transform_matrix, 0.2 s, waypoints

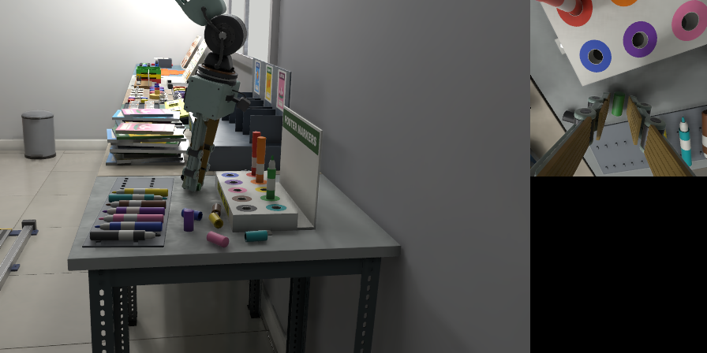R 892 -147 32, -19 9 -98, -44 -90 0, 32. Base. Camera 823 -1379 388, 18 94 -27, 98 -18 4
matrix: 0.876 -0.444 -0.186 0.892 -0.434 -0.896 0.093 -0.147 -0.208 -0.001 -0.978 0.032; gripper: 0.032
base: 0.000 0.000 0.000

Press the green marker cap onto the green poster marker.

matrix: 0.880 -0.436 -0.187 0.891 -0.426 -0.900 0.092 -0.146 -0.208 -0.001 -0.978 0.028
